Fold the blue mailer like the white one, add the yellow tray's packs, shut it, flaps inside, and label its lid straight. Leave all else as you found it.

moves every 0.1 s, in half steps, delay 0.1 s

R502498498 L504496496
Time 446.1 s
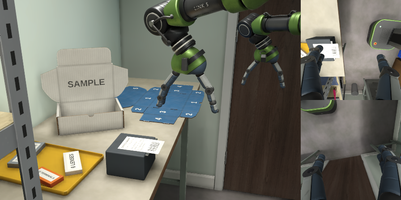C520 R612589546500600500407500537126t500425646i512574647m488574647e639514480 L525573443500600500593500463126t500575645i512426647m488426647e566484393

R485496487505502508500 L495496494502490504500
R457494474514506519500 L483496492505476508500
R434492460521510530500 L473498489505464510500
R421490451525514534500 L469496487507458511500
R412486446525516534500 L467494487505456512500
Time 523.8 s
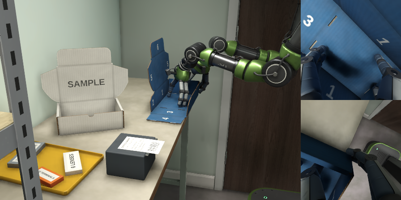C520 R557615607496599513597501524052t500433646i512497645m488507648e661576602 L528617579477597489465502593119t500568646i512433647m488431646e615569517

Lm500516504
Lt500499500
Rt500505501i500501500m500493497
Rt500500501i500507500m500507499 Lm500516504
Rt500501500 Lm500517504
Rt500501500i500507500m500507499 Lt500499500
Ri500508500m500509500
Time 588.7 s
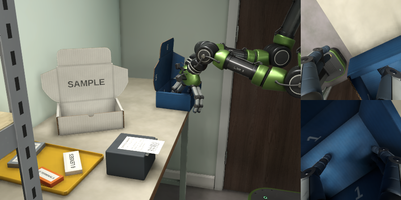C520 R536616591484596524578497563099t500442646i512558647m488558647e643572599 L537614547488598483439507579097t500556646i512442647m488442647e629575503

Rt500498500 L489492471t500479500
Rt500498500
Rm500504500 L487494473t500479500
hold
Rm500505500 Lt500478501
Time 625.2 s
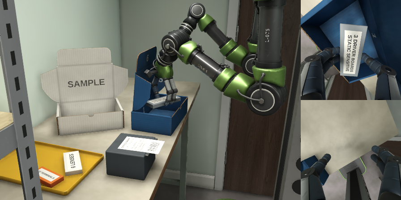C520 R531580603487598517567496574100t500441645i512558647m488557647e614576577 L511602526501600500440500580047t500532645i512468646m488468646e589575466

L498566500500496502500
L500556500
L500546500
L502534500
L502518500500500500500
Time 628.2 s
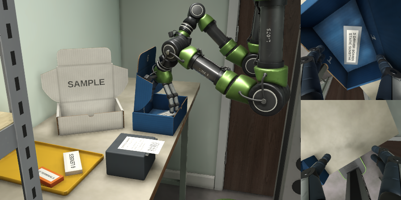C520 R531580603487598517567496574100t500441645i512558647m488557647e614576577 L511599526501600500439501580126t500574645i512429646m488428646e587576467

L570452433493510465500t500497501m500502501
L572476411492506461500
L556486394495502466500
L521490379500498484500
L484492373506492501500
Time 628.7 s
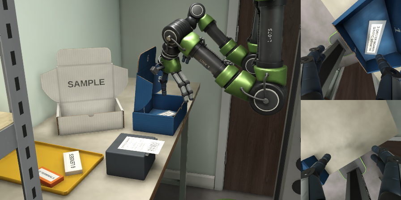C520 R531580603487598516567496574100t500441645i512558647m488557647e614576577 L524590509524597496445517582125t500571646i512429646m488429646e591575468

L458494371509488515500
L447496370512488521500
L441496371510488523500
L434496376508490523500
L415498392504498522500
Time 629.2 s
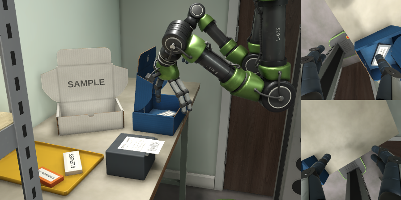C520 R531580603487598516567496574100t500441645i512558647m488557647e613576577 L514589482513599506438503578125t500571646i512429646m488429646e591575475

L399498409500506518500
L384498427496514516500
L377498437491518515500
L374498444491520515500
L374498446491520515500
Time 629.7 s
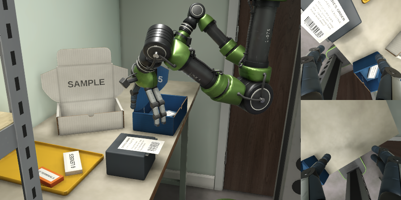C520 R531580603487598517567496574100t500441645i512558647m488557647e614576577 L491588464501600505444496583125t500571646i512429646m488429646e569576470

L376498446491520515500
L376504444491520515500
L376514446491522511500
L378524445491524509500
L378532447491524507500
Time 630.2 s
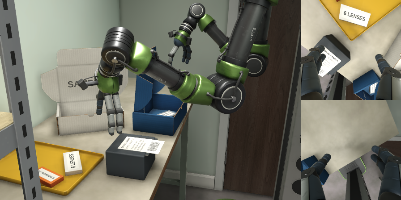C520 R531580603487598517567496574100t500441645i512558647m488557647e614576577 L463590452492600499458497591125t500571646i512429646m488429646e547570461

L387534451493524507500
L423524467494518505500
L462512484
hold
hold
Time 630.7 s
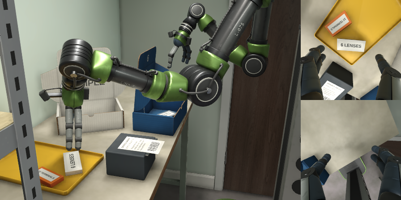C520 R531580602487598517567496574100t500441645i512558647m488557647e614576577 L444596444489599497470500596125t500571646i512429646m488429646e534564457

hold
hold
hold
hold
L500498500
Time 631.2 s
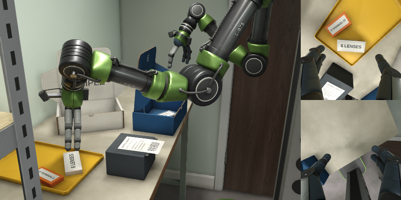C520 R531580603487598517567496574100t500441645i512558647m488557647e614576577 L444596444489599497470500596125t500571646i512429646m488429646e534564457

hold
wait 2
L502530502i500501500m500501500
L500558502500498502500t500496501i500504501m500504501
L500576500t500499500i500501500m500501500
L500572500t500496501i500503501m500503501
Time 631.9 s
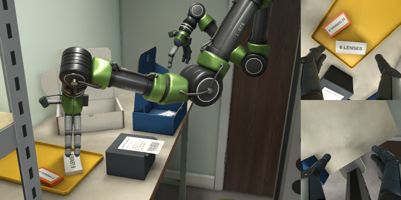C520 R531580603487598517567496574100t500441645i512558647m488557647e614576577 L444604444488599497470500595120t500569646i512432647m488432647e536565457

L500560498t500501500i500499500m500499500
L498548498
L498542498t500502499
L498536500
L500524500
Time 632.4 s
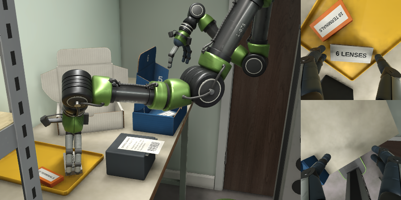C520 R531580603487598517567496574100t500441645i512558647m488557647e614576577 L443615443488599497470500595122t500570646i512431647m488431647e536565457

hold
hold
Lm500501500
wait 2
L502500500500498500500t500491500i500508500m500508500
Lt500488500i500511500m500512500
L502500502i500510499m500512500
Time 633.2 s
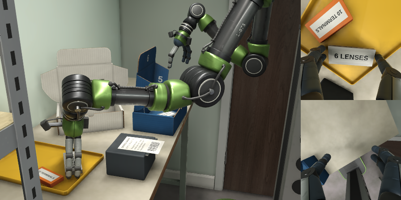C520 R531580603487598517567496574100t500441645i512558647m488557647e614576577 L443617443488599496469500595115t500566646i512435647m488433646e536565458

Lt500498501i500501500m500503501
Lt500496502i500504502m500503502
Lt500492502i500506502m500505502
L502494500i500507502
L502486500t500492501i500509501m500508501
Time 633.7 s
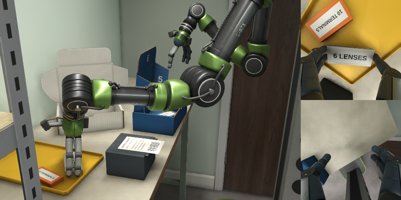C520 R531580603487598517567496574100t500441645i512558647m488557647e614576577 L443616443488599495469501595107t500561646i512437647m488437647e536565458

L502470500
L502454500t500492501i500509501
L502436500
L502420500
L502408500
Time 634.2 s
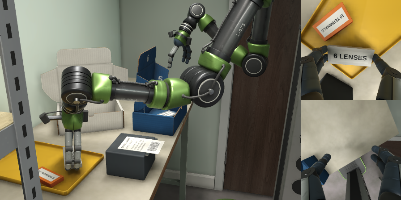C520 R531580603487598517567496574100t500441645i512558647m488557647e614576577 L443608443488599496469500595105t500561646i512439647m488438647e536565457

L502400500
L525414510504498500500
L565438526508490499500
L600464541512484499500
L621478549514482497500
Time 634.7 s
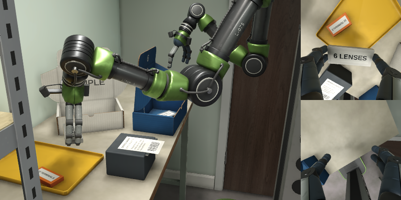C520 R531581602487598517567496574100t500441645i512558647m488557647e614576577 L449591445488599498466498594105t500561646i512439647m488438647e540567458

L627482550516482496500
L627488550516482494500
L625494550515482493500
L626498552515484491500
L628500552515486491500
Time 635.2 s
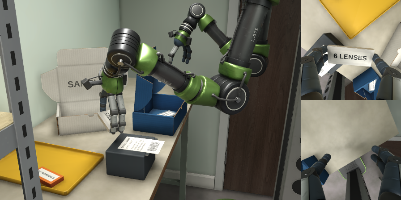C520 R531580603487598517567496574100t500441645i512558647m488557647e614576577 L476588456491599508453489588105t500561646i512439647m488438647e563575466

L627502550515488491500
L627502550515488491500
L625502550515486491500
L618500561511492487500
L606500576506500483500
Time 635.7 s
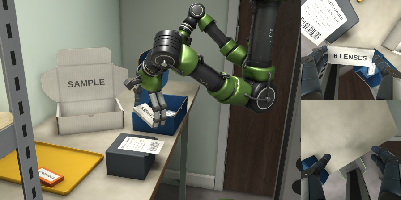C520 R531580603487598517567496574100t500441645i512558647m488557647e614576577 L503589468496598518444483581105t500561646i512439647m488438647e588576477

L588502596500510480500
L571504610496518476500
L560504619492524475500
L554502623489528473500
L546502626488528477500
